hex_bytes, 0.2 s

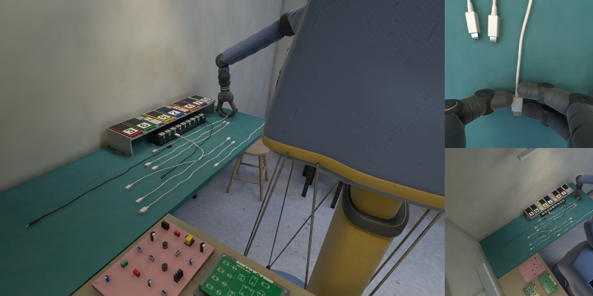R 65 625 1536, 13 99 -4, -84 13 52, 8, tips 0 -19 158, 15 7 160, -15 15 159. Base. Camera 629, 3 49 87, 100 -5 0

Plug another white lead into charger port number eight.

7FC8077FB800800800FFF800800800800800800800800800800800800
